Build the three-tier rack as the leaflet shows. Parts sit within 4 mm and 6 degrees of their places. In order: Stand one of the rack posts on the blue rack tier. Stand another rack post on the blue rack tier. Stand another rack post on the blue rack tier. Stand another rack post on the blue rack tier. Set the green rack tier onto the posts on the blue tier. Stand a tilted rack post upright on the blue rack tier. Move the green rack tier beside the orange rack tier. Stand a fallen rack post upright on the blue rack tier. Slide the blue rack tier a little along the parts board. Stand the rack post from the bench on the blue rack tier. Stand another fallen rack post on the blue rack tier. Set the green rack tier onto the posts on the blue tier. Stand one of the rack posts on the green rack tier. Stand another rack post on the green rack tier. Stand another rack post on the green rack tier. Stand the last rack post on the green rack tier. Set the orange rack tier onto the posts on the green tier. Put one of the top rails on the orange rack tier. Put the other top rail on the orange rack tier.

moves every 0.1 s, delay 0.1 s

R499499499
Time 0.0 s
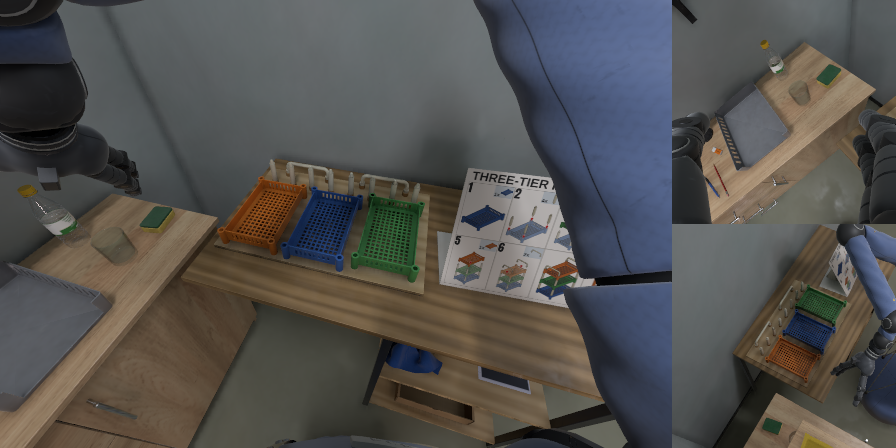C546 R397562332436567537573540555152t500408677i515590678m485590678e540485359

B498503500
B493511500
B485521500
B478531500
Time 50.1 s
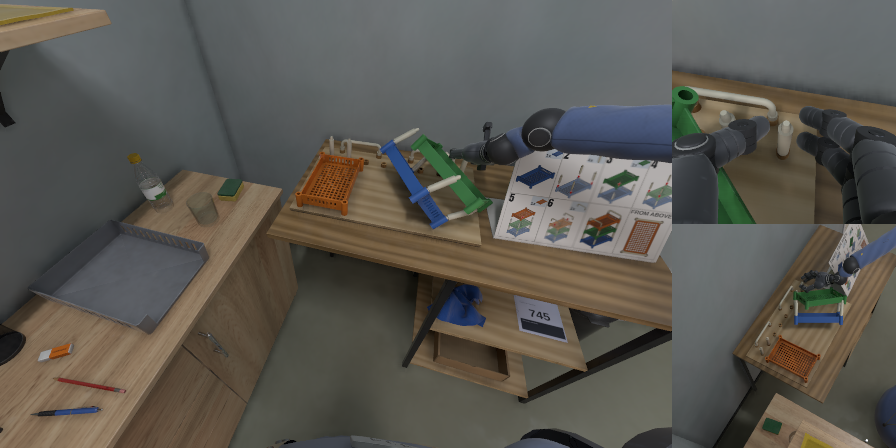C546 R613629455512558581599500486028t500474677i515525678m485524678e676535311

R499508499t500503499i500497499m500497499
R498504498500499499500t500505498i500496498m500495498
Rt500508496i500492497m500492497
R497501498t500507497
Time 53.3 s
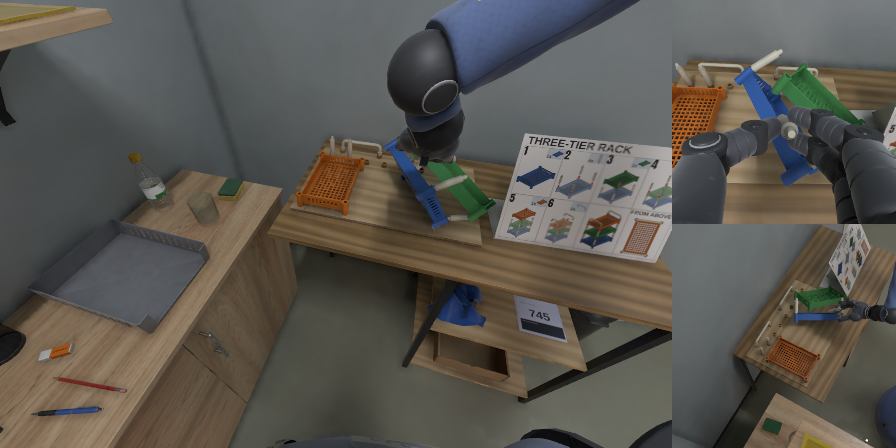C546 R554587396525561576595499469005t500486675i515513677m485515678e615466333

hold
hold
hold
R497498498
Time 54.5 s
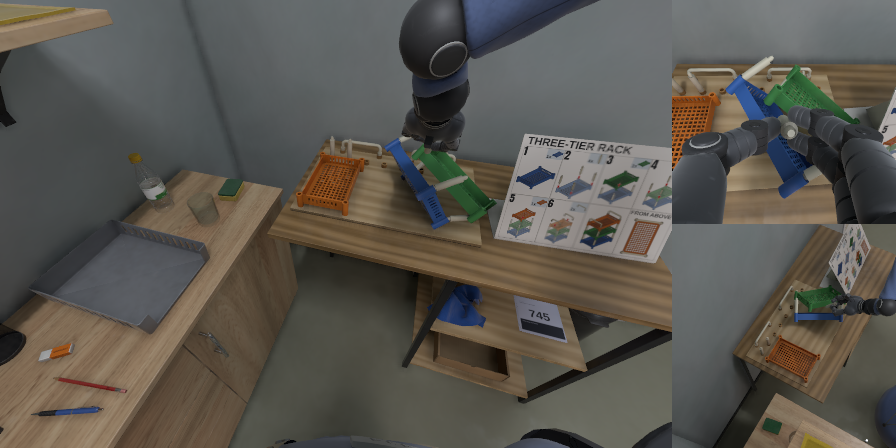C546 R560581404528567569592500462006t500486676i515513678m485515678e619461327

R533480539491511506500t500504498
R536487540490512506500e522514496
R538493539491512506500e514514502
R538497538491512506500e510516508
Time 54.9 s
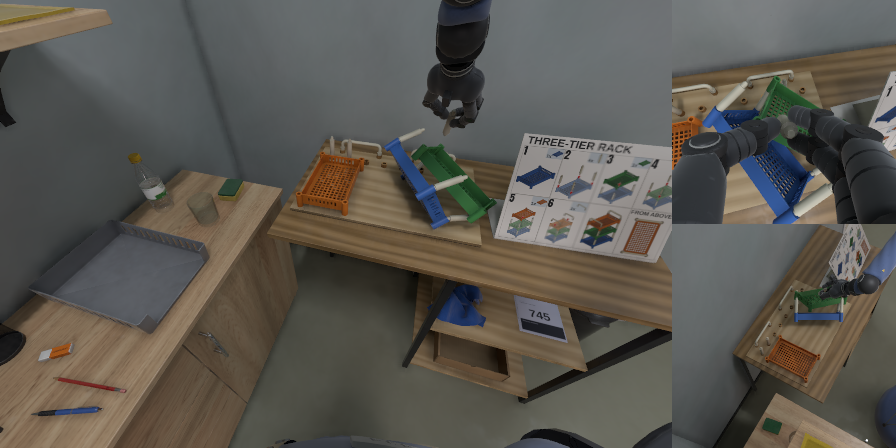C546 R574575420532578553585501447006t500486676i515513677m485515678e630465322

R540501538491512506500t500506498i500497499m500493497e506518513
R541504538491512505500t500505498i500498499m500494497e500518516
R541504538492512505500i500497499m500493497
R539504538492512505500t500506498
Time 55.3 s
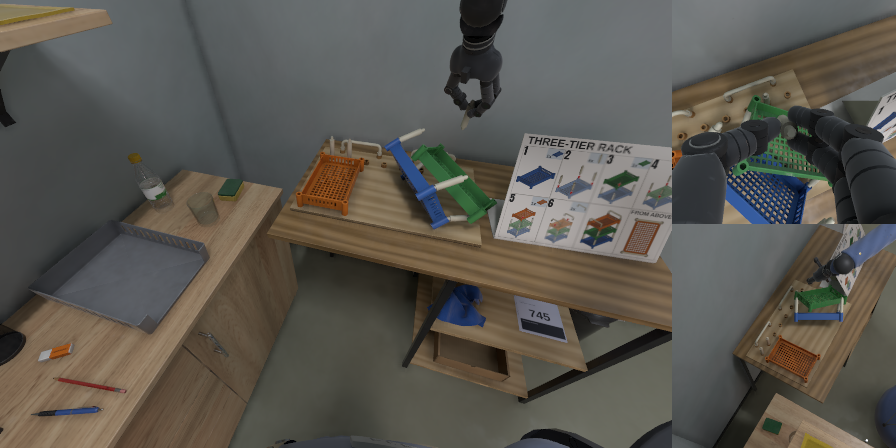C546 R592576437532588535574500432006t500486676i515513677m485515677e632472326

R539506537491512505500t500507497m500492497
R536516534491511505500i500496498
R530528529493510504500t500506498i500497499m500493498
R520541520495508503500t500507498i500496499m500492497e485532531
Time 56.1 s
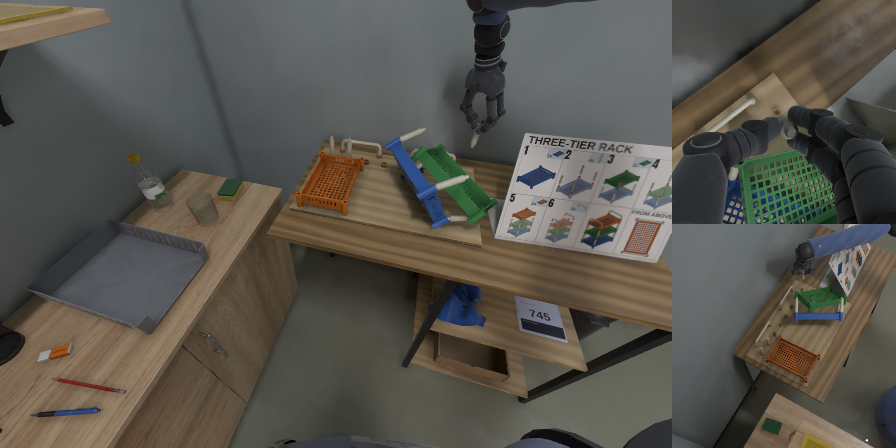C546 R613603457527596507554491416005t500486676i515513678m485515678e622493347

R499532499i500499499
R499527499
R499526499t500504499
R498524498
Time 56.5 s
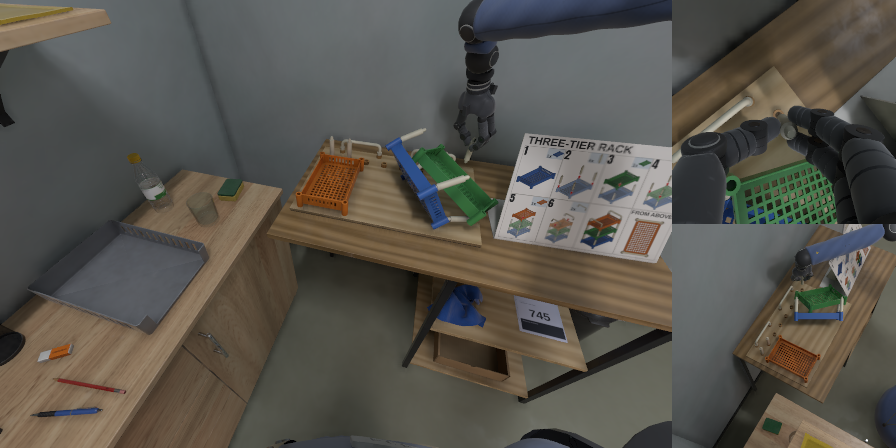C546 R613617457526596507553491416006t500485675i515513677m485514678e623502351

R499519498
R499510499
hold
hold
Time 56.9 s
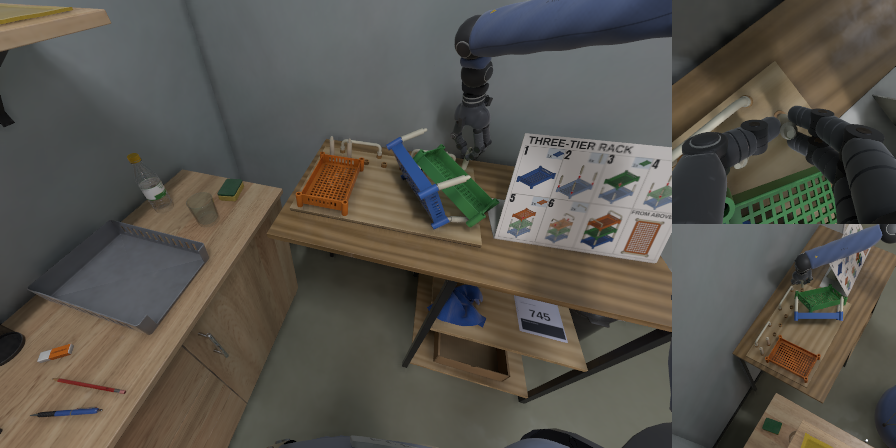C546 R613625457526596507553491416006t500486676i515513677m485514678e624507352

hold
hold
hold
R500498499
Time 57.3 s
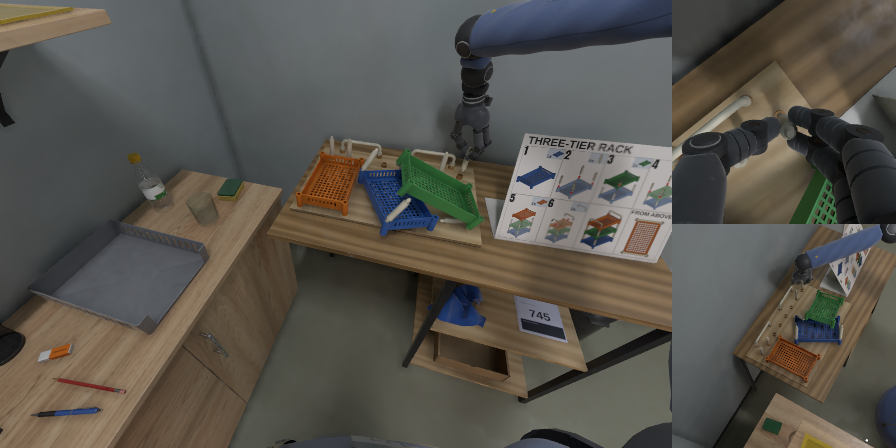C546 R613625457526596507553492416006t500486676i515513677m485514678e624507353

R501498499
hold
hold
hold
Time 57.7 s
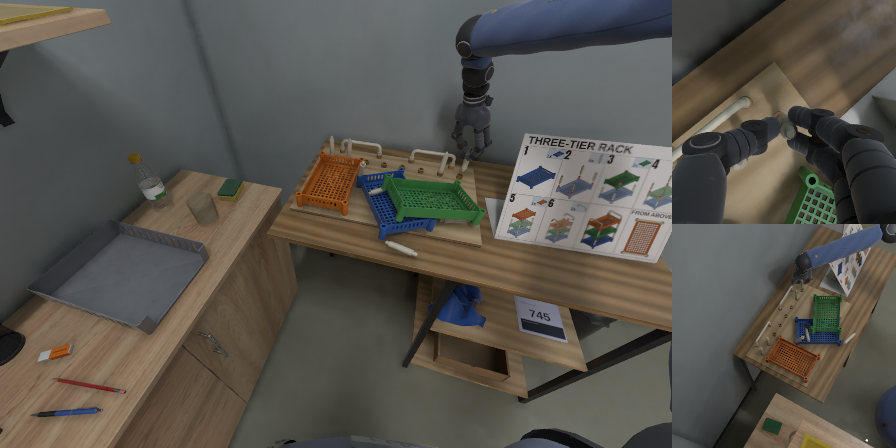C546 R613625457526596507553492416006t500486676i515513677m485514678e624507352

hold
hold
hold
hold
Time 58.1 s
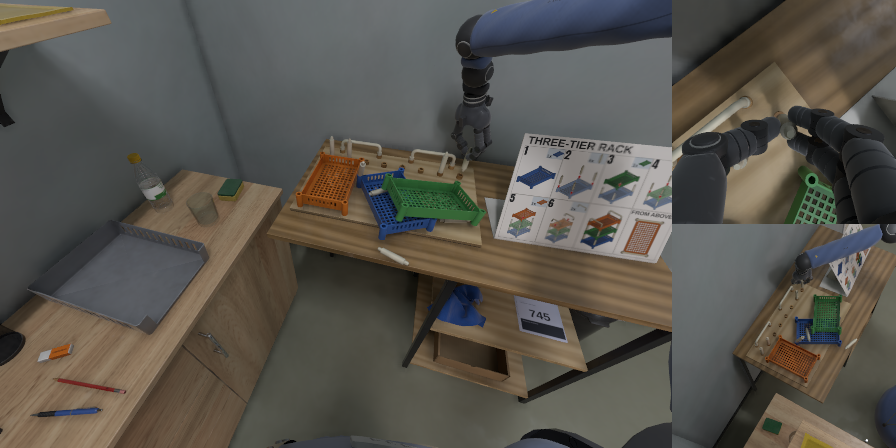C546 R613625457526596507553492416006t500486676i515513677m485514678e624507352

hold
hold
hold
hold
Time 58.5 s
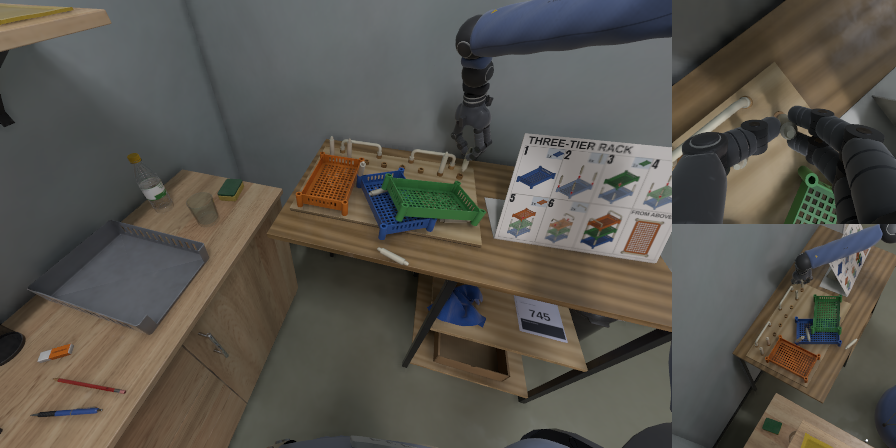C546 R613625457526596507553492416006t500486676i515513677m485514678e624507352

hold
hold
hold
R499504500500500502500
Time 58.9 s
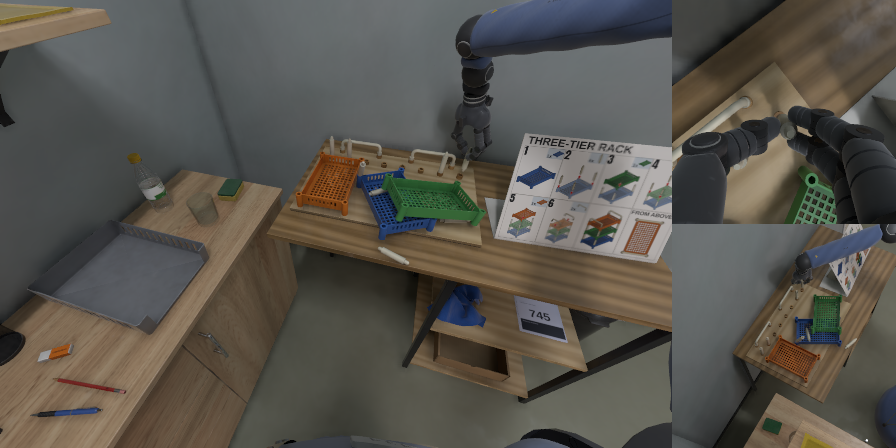C546 R613625457526596507553492416006t500486676i515513677m485514678e624507352

R499510501500500504500
R500512500
R500510500
R498509499
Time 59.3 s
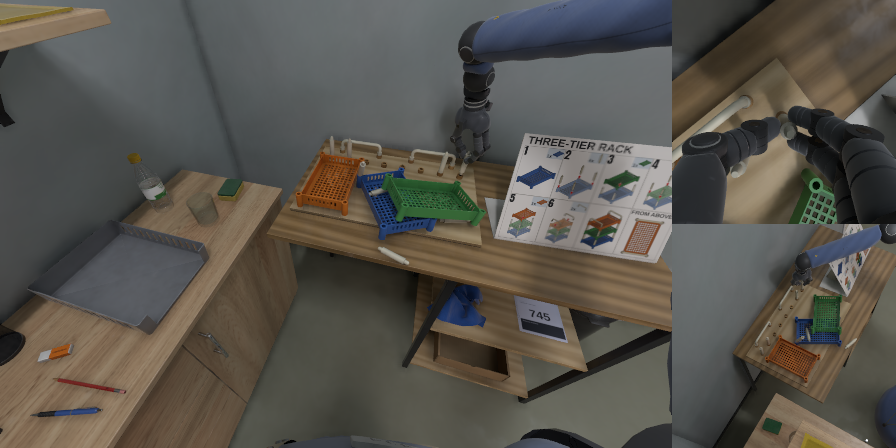C546 R613629458523597507554493416006t500486676i515513677m485514678e626510353

R498508499
R499504499
hold
Rt500506498i500498500m500493497
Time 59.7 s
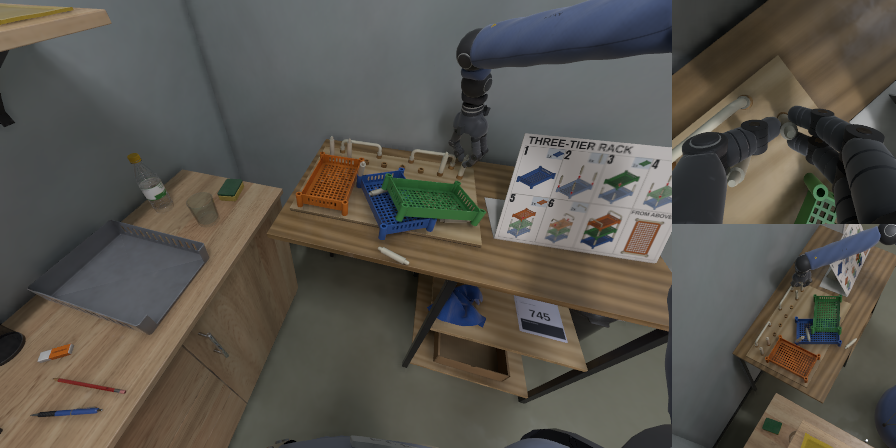C546 R613633458523597507554493416006t500486676i515513677m485514678e626512353

Rt500507497m500492497
Rt500505498m500494498
Rt500501499i500499499m500498499
Rt500499500i500501499m500501500
Rt500497500i500503500m500502500
Rt500496500i500504500m500504500
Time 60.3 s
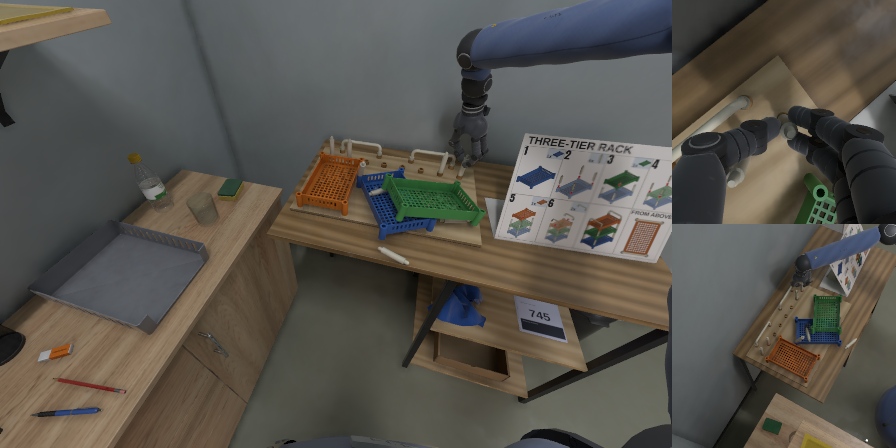C546 R613633458523597507554493416007t500485676i515513677m485515677e626512353

Rt500495500i500505500m500505500
Rt500491500i500510500m500510500
Rt500492501i500508501m500507501
Ri500506501
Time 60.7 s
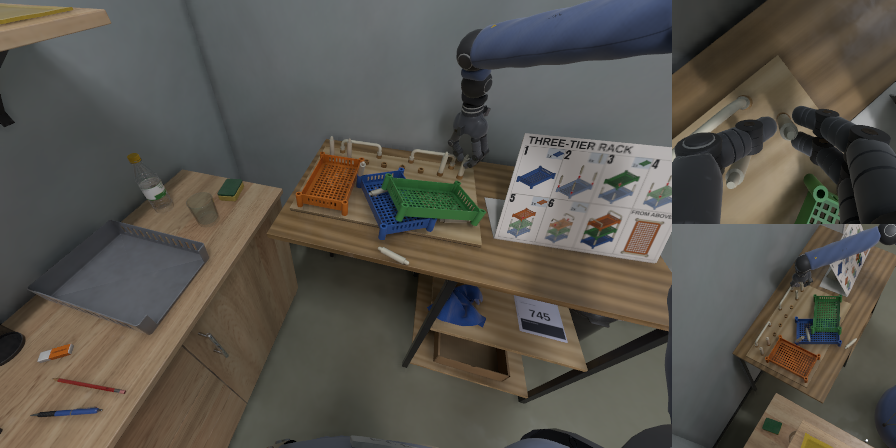C546 R613633458523597507554493416018t500479676i515519677m485520677e626512353

hold
Rm500501500
Rt500499500
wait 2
R499487499
R499475499
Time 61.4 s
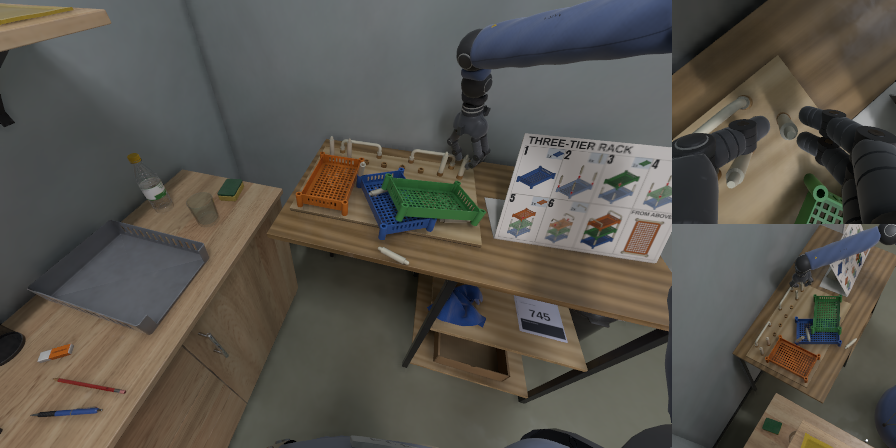C546 R613633458523597507554493416030t500473677i515525678m485526678e626512353

R498461498e493483498
R494455497500499500500
R480456495503494499500
R465467491505489497500
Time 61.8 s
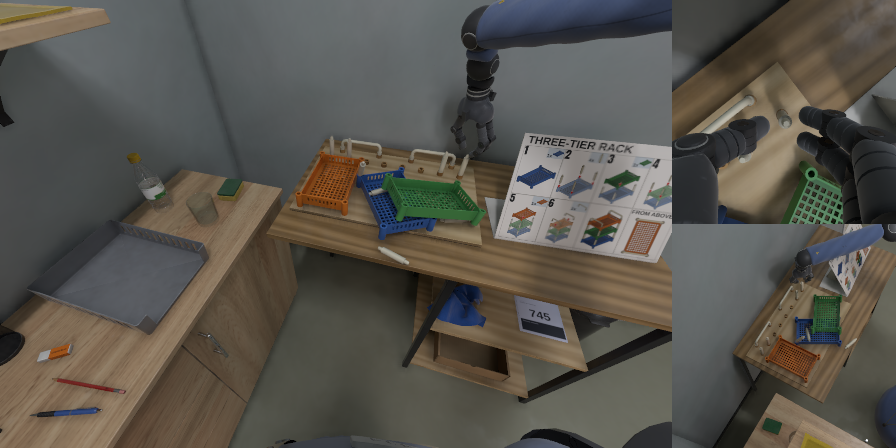C546 R612618458523597507554494416030t500473677i515525678m485526678e625504350

R454476488506485497500
R448482487507483497500
R447485486508482497500e500484492
R446486486508482497500
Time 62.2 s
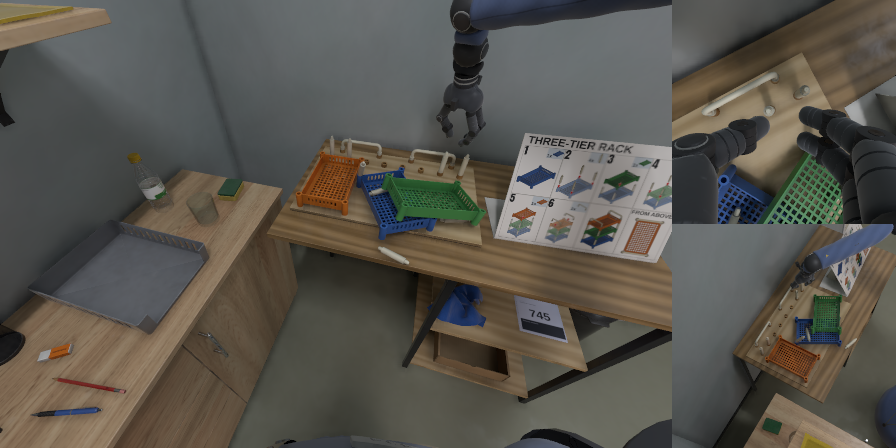C546 R595608454524595521570498429030t500473677i515525678m485526678e627495345

R446486486508482497500
R447487485508482498500e505504499
R446490484508482498500e505507501
R447493482507483498500
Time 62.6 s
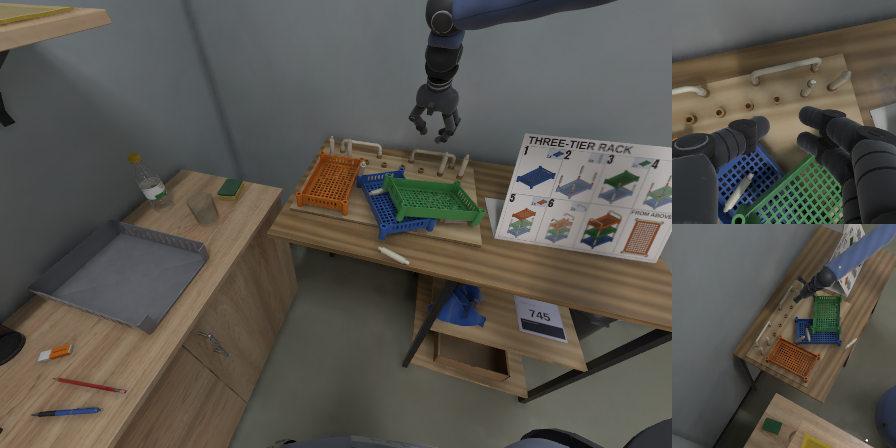C546 R573602449521590538586502450030t500473677i515525678m485526678e627489343

R446495481507483497500
R446497479508483497500
R446501478508483498500
R449503478507484498500e488499506
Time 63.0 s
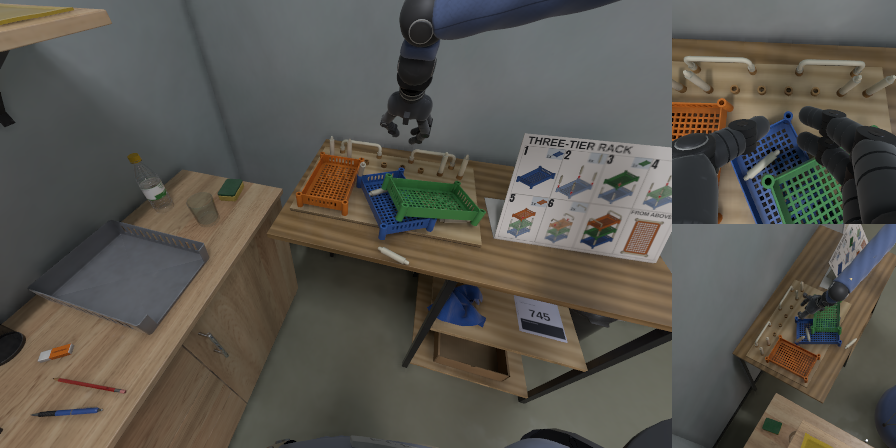C546 R549600441513584553596502473030t500473677i515525678m485526678e624488344

R451505478506485498500e486498507
R453506479506486498500e485501509
R463512483505489498500
R475517489504492499500
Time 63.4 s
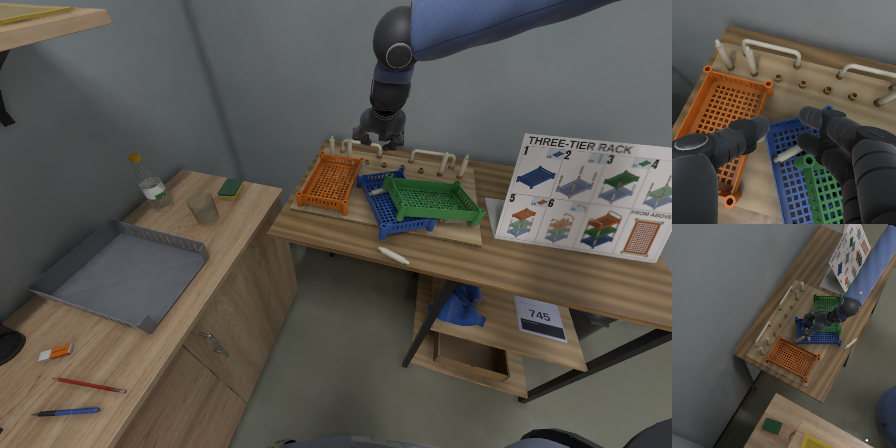C546 R529603433503578563600499495030t500473677i515525678m485526678e617486347

R487520494502495500500
R495518497
R498510498
R499502498
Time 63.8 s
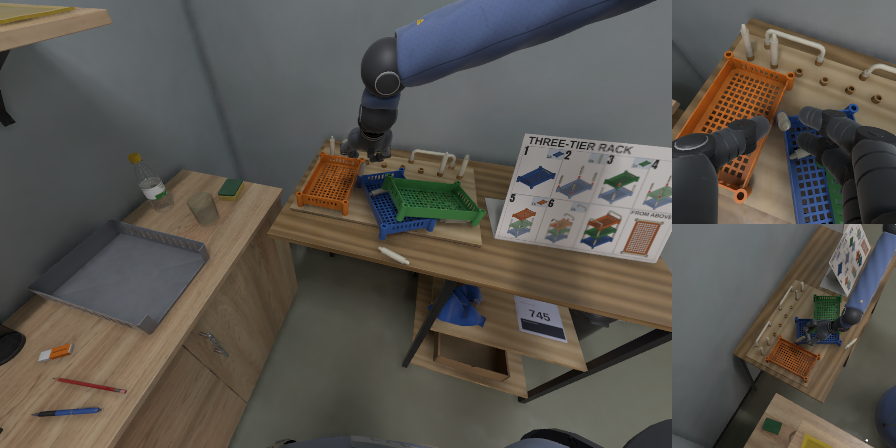C546 R522611430499576565600498503030t500473677i515525678m485526678e614491351

hold
hold
R499505501501500500500
R499512503503501499500
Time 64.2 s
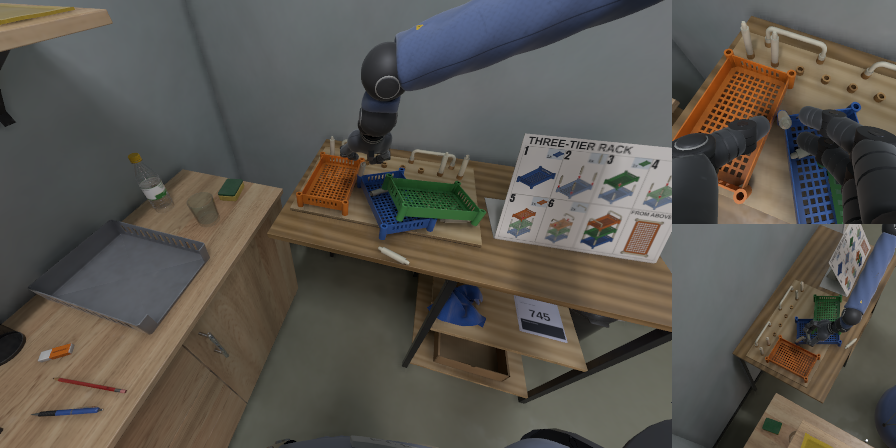C546 R522612430499576566600499503030t500473677i515525678m485526678e614492351

R498515505
R498513506e497511507
R499513507
R499512506t500504500i500496500m500496500e506520507
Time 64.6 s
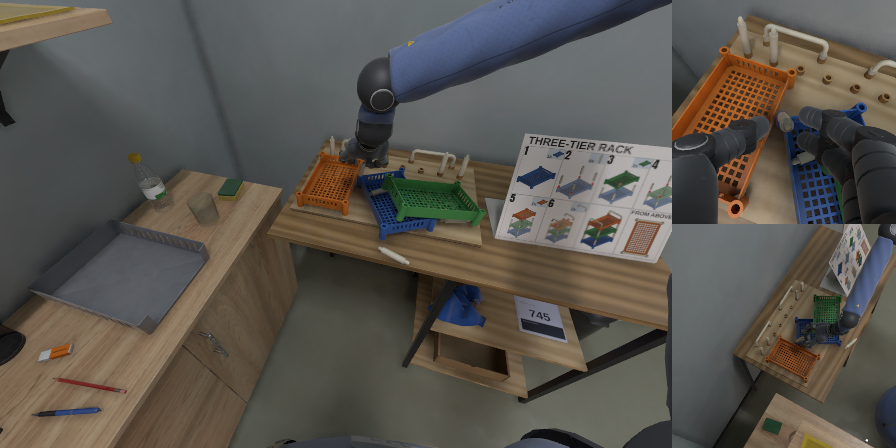C546 R521618432500574567600498502030t500473677i515525678m485526678e611495354

R498511506t500512500i500488500m500488500
R499510505t500509500i500492500m500492500
R498505503t500504499i500497499m500497499
Rt500503500i500497500m500497500
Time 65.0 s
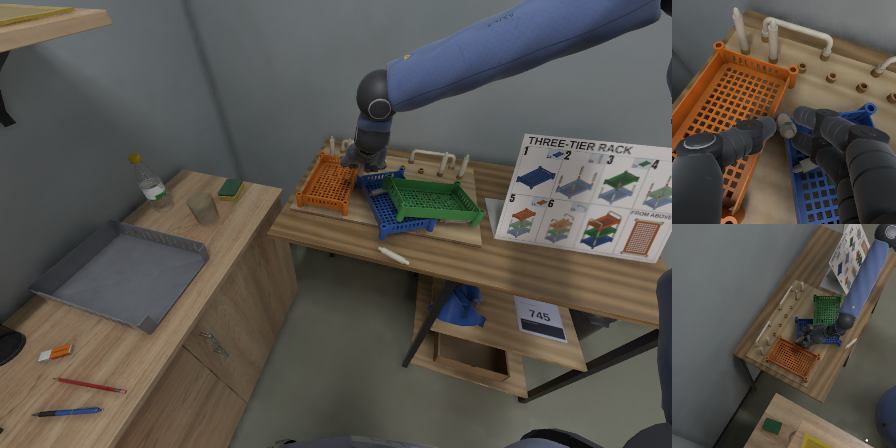C546 R521624435500574567600498502013t500482677i515517678m485518678e611502357

Rt500502499i500498499m500498499
Rt500506498i500496499m500495499
Rt500507497i500495498m500494498
Rt500503499i500498500m500497499
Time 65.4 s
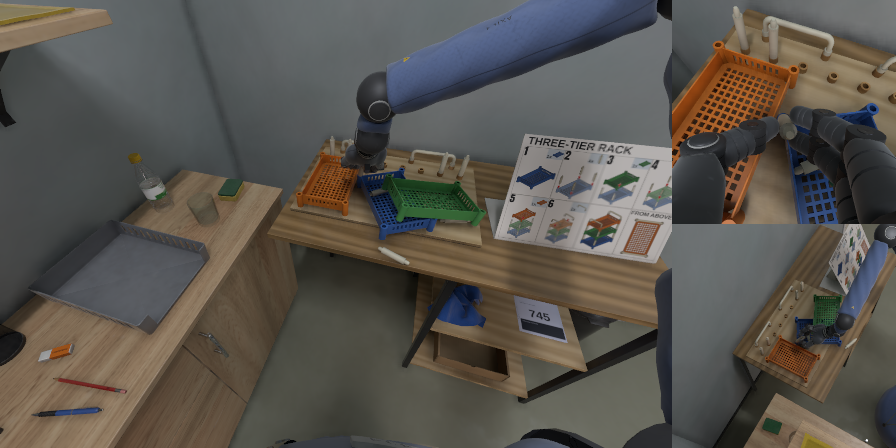C546 R521624436500574567600498502009t500484676i515515677m485516678e612502357

hold
Rm500496499
Rt500504499
R499497501498500500500i500498499
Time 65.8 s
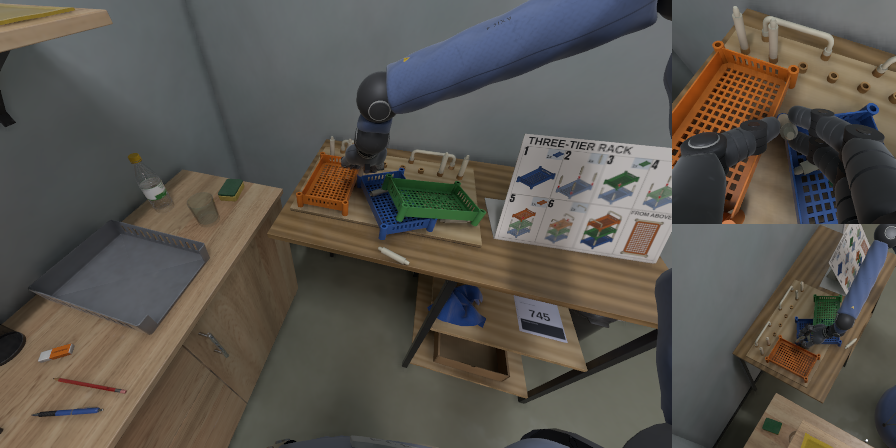C546 R521624436500574567600498502007t500485676i515513677m485516678e612502357

R499496502495500500500m500495498
R499496503494500499500t500505498i500497499m500494498
R499496504494500499500
R498495504493500499500
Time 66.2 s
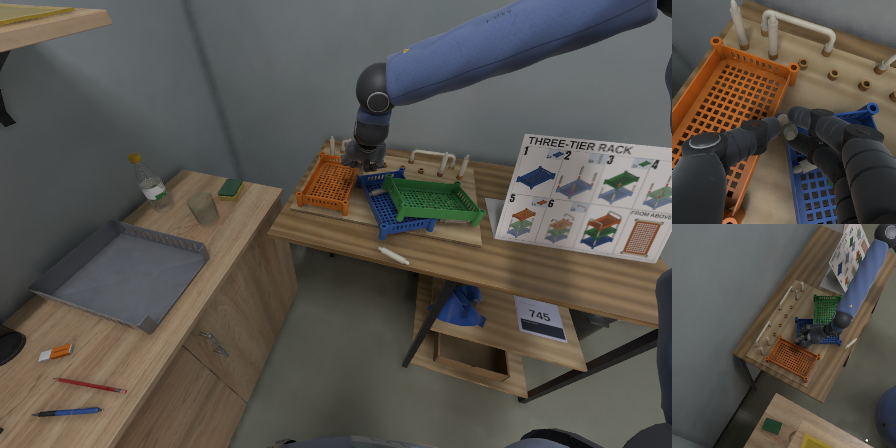C546 R521623437501578562600497503006t500485676i515513677m485515678e611501357

R498494503493500499500
R498489503493500499500
R499483504492500499500
R502478506491500499500
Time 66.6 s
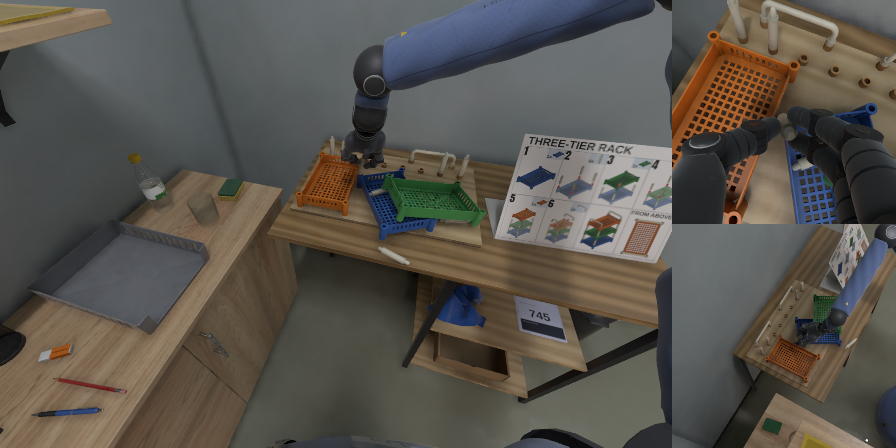C546 R521621438502584553600496503006t500486676i515512677m485515678e610500357

R508479509491501499500
R520485513491502499500
R531490517490502499500e506500497
R540492521489503499500e506502498
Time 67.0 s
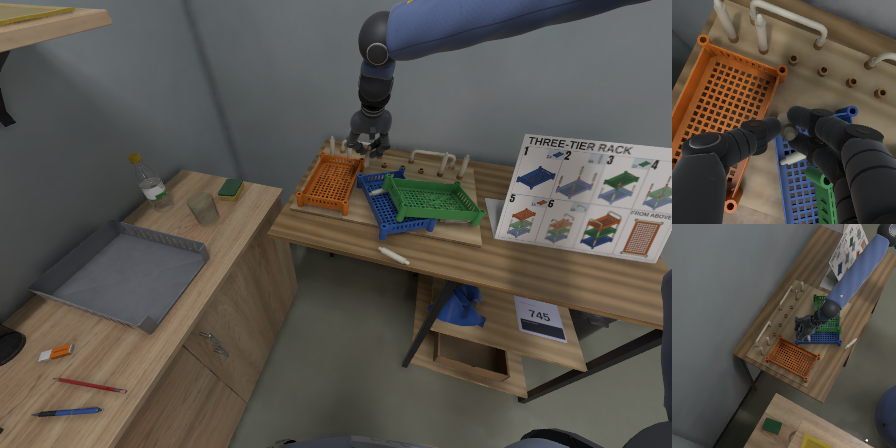C546 R527614443504591541600495502006t500486676i515512677m485515678e610496355

R544492522489504499500e504504500
R542493519490503499500e502504501
R538496515491503499500
R531501509494502499500
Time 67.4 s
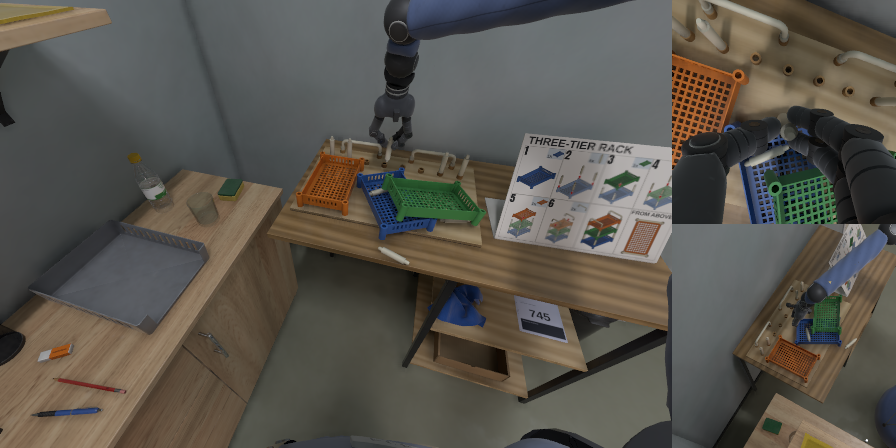C546 R545611452506596526600495498006t500486676i515512677m485515678e613496354

R525506503497501499500
R519508498499501499500
R515508495t500504499
R508505496
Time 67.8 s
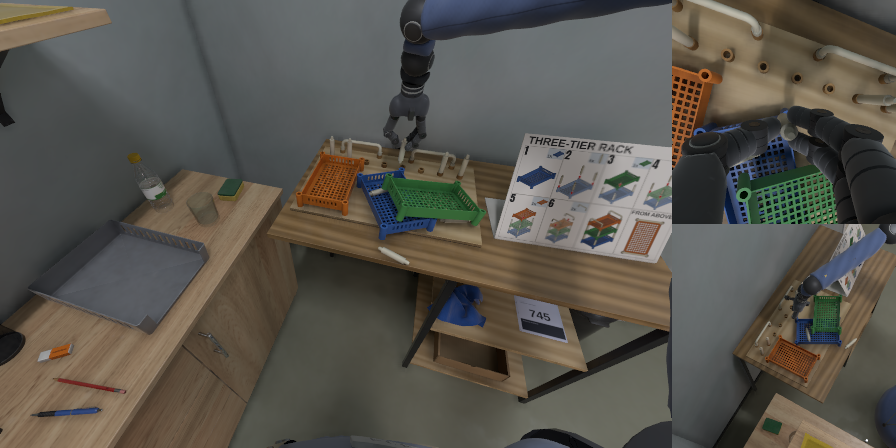C546 R556615453507597521600494497006t500486676i515512677m485515678e616498353

hold
hold
hold
R499504500499500500500
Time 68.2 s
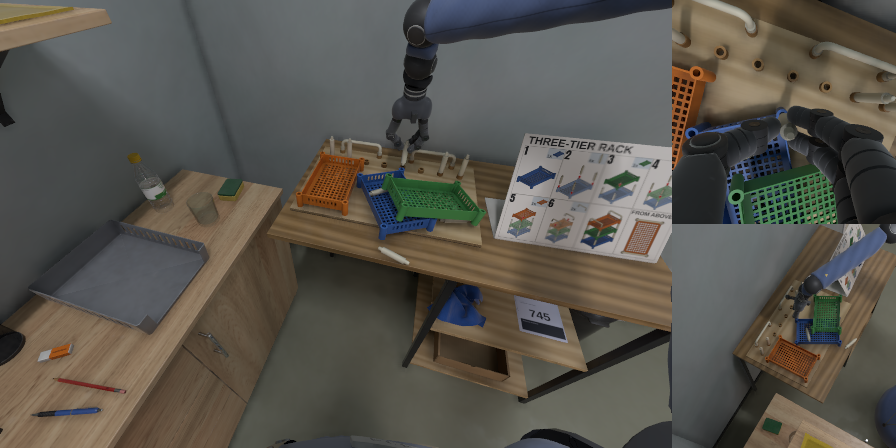C546 R557616453507597521600493497006t500485676i515512677m485515678e617499353

R500510501498500501500
R499513500
R499511499
R499509499
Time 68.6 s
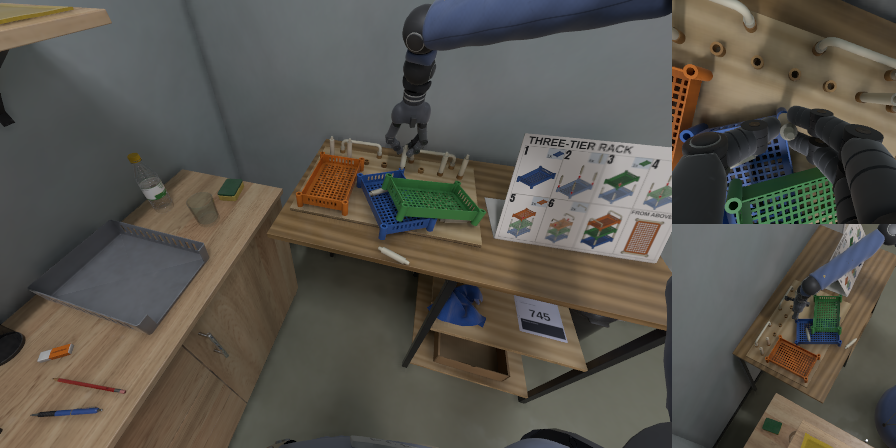C546 R557621453506598519600494497006t500485676i515512677m485515678e617502354

R499509499
R499505499
hold
Rt500505498i500497499m500494498
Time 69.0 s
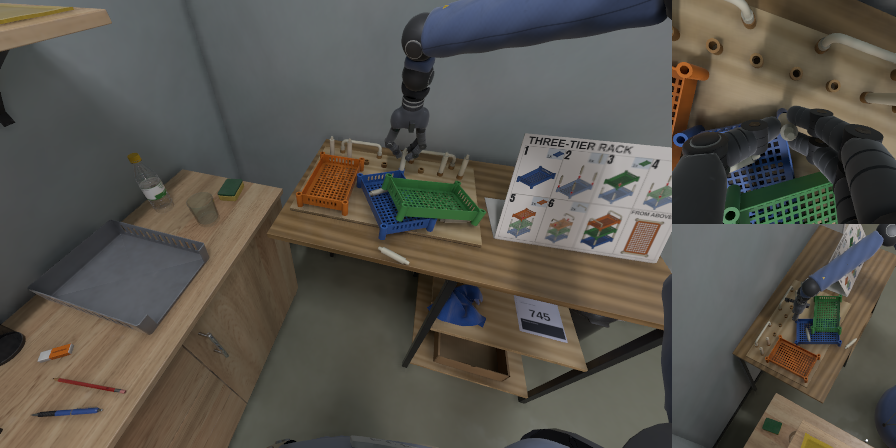C546 R557624453506598519600494497005t500486676i515512677m485515678e617504355

Rt500504498i500498499
Rt500504499m500495499
Rt500501500i500499500m500498500
R499499499t500499500i500501500m500501500
Rt500498500i500503500m500502500
R499499499t500496500i500504500m500504500
Rt500495500i500505500m500505500
Rt500490500i500512501m500511500
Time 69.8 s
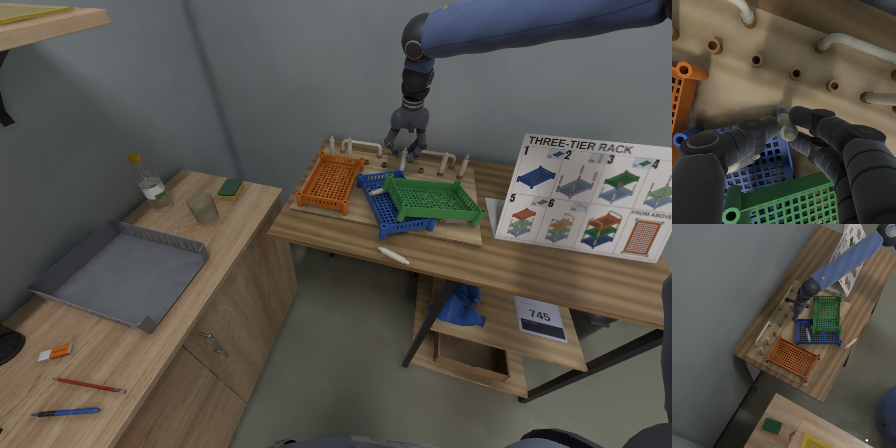C546 R557624453506598519600494497011t500483676i515515677m485518678e617504355

Ri500510501m500508500
Rm500504500
hold
hold
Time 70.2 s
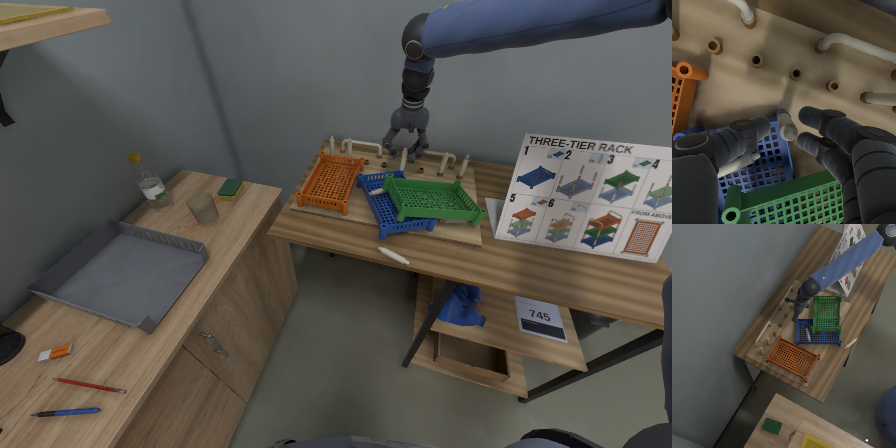C546 R557624453506598520600494497029t500474676i515525678m485526678e617504355

hold
R499488499t500494500i500506500m500505500
R499477499t500486500i500514500m500514500
R499464499t500478500i500522500m500522500
R500458497499501500500t500474500i500526500m500526500
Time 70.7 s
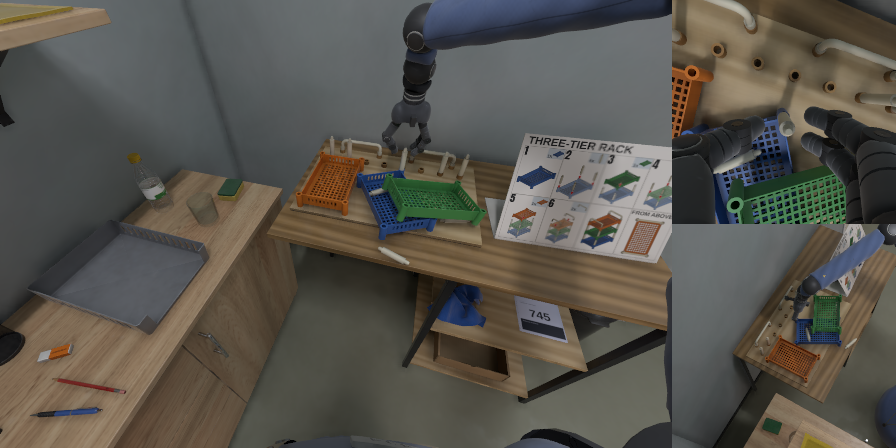C546 R557618453506598520600494497046t500465676i515534678m485533678e617502354

R501459494498505501500t500473500i500527500m500527500e497482493
R504468489496511503500t500473500i500528500m500528500
R506480486495515504500t500473500i500523500m500523500
R508492484494516505500t500473500i500524500m500525500
